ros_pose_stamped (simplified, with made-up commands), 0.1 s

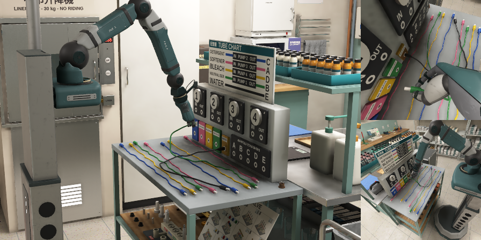R 610 97 159, 42 60 -68, -6 -73 -68, 2, tips 17 35 124, 21 59 125, 7 45 62. Camera -388 -2023 707, 40 89 -22, 91 -41 0
pose: {position: {x: 0.6098, y: 0.0968, z: 0.1591}, orientation: {x: -0.910, y: 0.108, z: -0.191, w: 0.352}}
gripper: {position: 0.0021}
thumb: {thumb_x: 0.0166, thumb_y: 0.0349, thumb_z: 0.1240}
index: {index_x: 0.0205, index_y: 0.0592, index_z: 0.1252}
middle: {middle_x: 0.0067, middle_y: 0.0450, middle_z: 0.0622}

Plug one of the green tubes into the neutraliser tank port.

pose: {position: {x: 0.6281, y: 0.0832, z: 0.1190}, orientation: {x: -0.909, y: 0.116, z: -0.194, w: 0.351}}
gripper: {position: 0.0000}
thumb: {thumb_x: 0.0196, thumb_y: 0.0609, thumb_z: 0.1129}
index: {index_x: 0.0205, index_y: 0.0332, index_z: 0.1122}
middle: {middle_x: 0.0066, middle_y: 0.0450, middle_z: 0.0622}
